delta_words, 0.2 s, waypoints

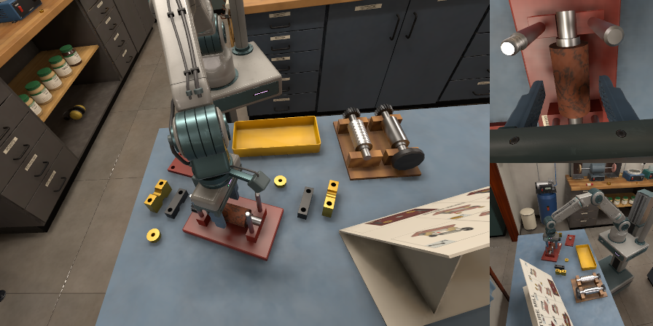R -98 486 274, -1 100 0, -37 -1 -93, 60. Camera 548, -10 77 63, 99 12 0

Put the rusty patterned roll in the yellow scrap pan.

R down 11 tipaway 0
